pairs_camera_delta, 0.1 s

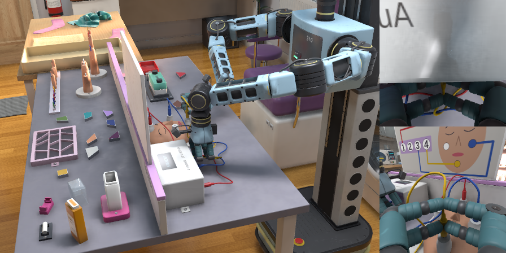R -19 -60 1487, -73 36 -58, -68 -32 66, 0, tips 19 -4 108, 19 6 109, -19 10 107, -19 -7 107. L 36 108 1360, 2 88 47, -23 -46 86, 1, tips 19 9 106, 19 -8 106, -19 -5 108, -19 6 109. Base. Camera 1561, -4 -88 -47

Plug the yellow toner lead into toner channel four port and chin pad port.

R: position x=+0 y=+6 z=+4 thumb thumb_x=+0 thumb_y=+15 thumb_z=-15 index index_x=+0 index_y=-23 index_z=-25 middle middle_x=+0 middle_y=-19 middle_z=-20 ring ring_x=+0 ring_y=+19 ring_z=-20 | L: position x=-7 y=+1 z=-2 grip=-1 thumb thumb_x=+0 thumb_y=-13 thumb_z=-11 index index_x=+0 index_y=+18 index_z=-17 middle middle_x=+0 middle_y=+21 middle_z=-24 ring ring_x=+0 ring_y=-22 ring_z=-25 | base forward=+0 left=+0 turn_left=+0.0
